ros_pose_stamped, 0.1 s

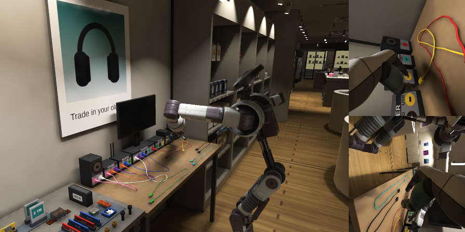R 417 -342 137, 61 44 -66, -50 86 12, 16, tips 21 33 153, 23 84 155, 9 54 92. L 813 -102 70, 68 9 -72, -25 96 -12, 15, tips 21 -33 154, 23 -83 155, 9 -54 93. Base. Camera -318 1760 835, 49 -84 -24, -86 -50 1
right_pose: {position: {x: 0.4174, y: -0.3417, z: 0.1375}, orientation: {x: -0.215, y: 0.886, z: 0.157, w: 0.379}}
right_gripper: {position: 0.0159}
right_thumb: {thumb_x: 0.0210, thumb_y: 0.0326, thumb_z: 0.1531}
right_index: {index_x: 0.0232, index_y: 0.0836, index_z: 0.1545}
right_middle: {middle_x: 0.0088, middle_y: 0.0542, middle_z: 0.0924}
left_pose: {position: {x: 0.8128, y: -0.1015, z: 0.0696}, orientation: {x: -0.141, y: 0.917, z: -0.008, w: 0.372}}
left_gripper: {position: 0.0154}
left_thumb: {thumb_x: 0.0212, thumb_y: -0.0329, thumb_z: 0.1536}
left_index: {index_x: 0.0228, index_y: -0.0834, index_z: 0.1552}
left_middle: {middle_x: 0.0090, middle_y: -0.0540, middle_z: 0.0932}
base: {forward: 0.0000, left: 0.0000, turn_left: 0.000}

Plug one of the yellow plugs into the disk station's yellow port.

right_pose: {position: {x: 0.4174, y: -0.3418, z: 0.1374}, orientation: {x: -0.215, y: 0.886, z: 0.157, w: 0.379}}
right_gripper: {position: 0.0161}
right_thumb: {thumb_x: 0.0213, thumb_y: 0.0323, thumb_z: 0.1531}
right_middle: {middle_x: 0.0088, middle_y: 0.0542, middle_z: 0.0926}
left_pose: {position: {x: 0.8107, y: -0.1016, z: 0.0455}, orientation: {x: -0.142, y: 0.904, z: -0.003, w: 0.404}}
left_gripper: {position: 0.0152}
left_thumb: {thumb_x: 0.0212, thumb_y: -0.0334, thumb_z: 0.1539}
left_index: {index_x: 0.0227, index_y: -0.0831, index_z: 0.1552}
left_middle: {middle_x: 0.0089, middle_y: -0.0540, middle_z: 0.0934}
